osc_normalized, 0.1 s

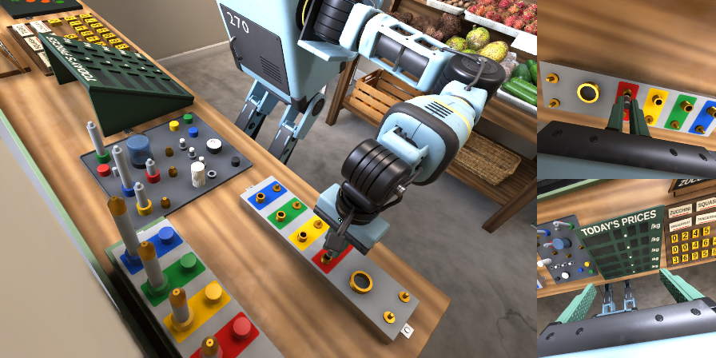R 438 -193 374, 0 0 -100, 0 -100 0, 110. L 406 592 82, 0 0 -100, 0 -100 0, 11. Base. Camera 739 676 575, -53 -43 -73, -72 68 12

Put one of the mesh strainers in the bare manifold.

[0.000, 0.000, 0.000, 0.000, 0.000, 0.000, -1.00, -0.001, -0.001, -0.004, 0.000, 0.000, 0.000, 0.83, 0.000, 0.000, 0.000]
